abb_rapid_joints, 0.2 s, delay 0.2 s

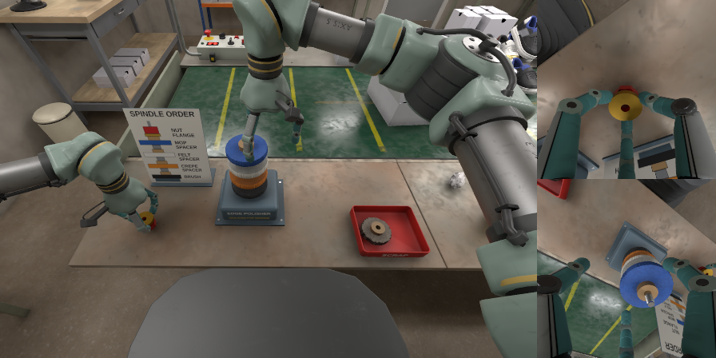R joints 97 10 -81 85 -128 125 121, 505 9 1043, 0 0 -100, -1 100 0, 113, tips 0 -65 147, 56 32 147, -56 32 147. L joints 76 63 -93 112 -130 93 113, 426 342 826, 0 0 -100, 0 100 0, 42, tips 0 28 146, 26 -15 146, -25 -14 146. Torso joints 354. Base. Head 0 50. Camera 104 4 1384, 64 0 -77, 0 -100 0
T_ROB_R: MoveAbsJ [96.9,10.1,-80.9,84.6,-128.5,125.4,121.1], vmax, fine, tool0;
T_ROB_R: g_MoveTo 113.0;
T_ROB_R: Set_thumb [0.0,-64.7,146.8];
T_ROB_R: Set_index [56.0,32.1,147.1];
T_ROB_R: Set_middle [-55.8,31.8,147.2];
T_ROB_L: MoveAbsJ [76.2,63.2,-93.5,112.1,-129.9,93.0,112.9], vmax, fine, tool0;
T_ROB_L: g_MoveTo 41.8;
T_ROB_L: Set_thumb [0.0,27.8,146.0];
T_ROB_L: Set_index [26.3,-15.4,146.4];
T_ROB_L: Set_middle [-25.0,-13.7,146.1];
Set_torso [353.9];
Set_base [0.0,0.0,0.0];
Set_head [0.0,50.0];

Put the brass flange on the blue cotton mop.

T_ROB_R: MoveAbsJ [97.5,27.9,-76.9,106.9,-126.0,130.6,123.4], vmax, fine, tool0;
T_ROB_R: g_MoveTo 113.1;
T_ROB_R: Set_thumb [0.0,-64.9,146.7];
T_ROB_R: Set_index [55.9,31.7,147.0];
T_ROB_R: Set_middle [-55.6,31.7,147.2];
T_ROB_L: MoveAbsJ [89.3,59.8,-91.9,115.4,-125.4,106.3,112.1], vmax, fine, tool0;
T_ROB_L: g_MoveTo 27.1;
T_ROB_L: Set_thumb [0.0,12.2,140.2];
T_ROB_L: Set_index [5.5,-3.3,136.5];
T_ROB_L: Set_middle [-6.0,-4.1,137.3];
Set_base [-0.1,0.0,0.0];
Set_head [0.0,49.9];
